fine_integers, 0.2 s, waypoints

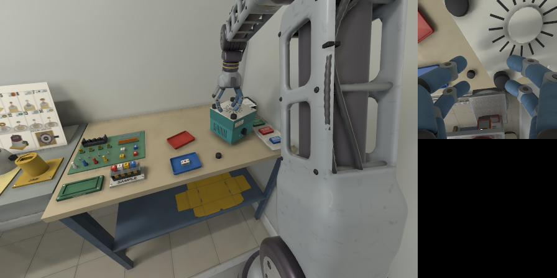R 870 -114 196, 0 0 -100, -12 -99 0, 48, tips 19 -32 147, 18 32 147, -18 32 147, -18 -33 146. Base. Head -19 39. Camera 321 162 503, 74 -26 -63, -33 -94 0
86973,-11373,19620,-31314,1962,58,4835,1860,-3239,14661,1842,3197,14654,-1842,3208,14674,-1842,-3253,14634,0,0,0,-3342,6768

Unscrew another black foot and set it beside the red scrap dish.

92248,-14472,19647,-29944,9485,47,4882,1866,-3240,14664,1842,3201,14655,-1842,3241,14679,-1842,-3226,14623,4,2,0,-3347,6766
